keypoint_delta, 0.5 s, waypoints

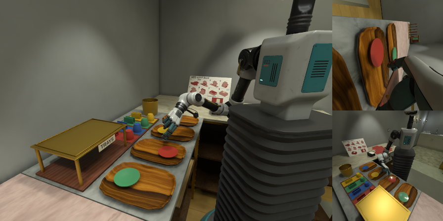R 0 374 739, -67 74 -3, -1 -4 -100, 96, tips 15 -12 123, 24 106 124, 6 106 125, -10 40 66, -21 39 60. Base. Camera 445, 1 32 95, 100 -2 0

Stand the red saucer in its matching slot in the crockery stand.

R526503484498505488511502488t500500500i500500501m500501500r500500500l500500500 B500500500
